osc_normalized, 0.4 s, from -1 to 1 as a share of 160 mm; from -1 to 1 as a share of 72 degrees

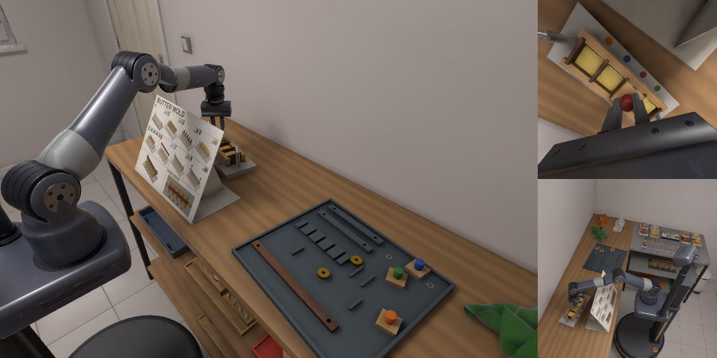R 664 235 109, 0 0 -100, -76 66 0, 20. Base. Camera 71 -731 649, 55 62 -57, 75 -67 0

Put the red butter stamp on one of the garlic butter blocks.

[0.037, 0.035, -0.025, 0.000, 0.000, 0.000, 0.81, 0.000, 0.000, 0.000]
